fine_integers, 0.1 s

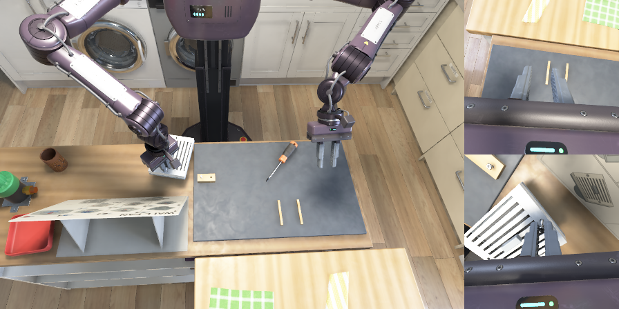R 466 -173 121, 0 0 -100, 71 -70 0, 8. L 547 315 268, 64 4 -76, 5 -100 -1, 28. Base. Camera 916 -11 1000, -48 6 -87, 6 100 4
46640,-17297,12111,-28963,-12053,-10,778,54661,31539,26827,-29227,-697,-10683,2778,0,0,0

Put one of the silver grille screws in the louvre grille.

46681,-17287,11150,-28964,-12049,-25,13,54659,31546,26827,-29223,-694,-10684,2778,-9,2,1
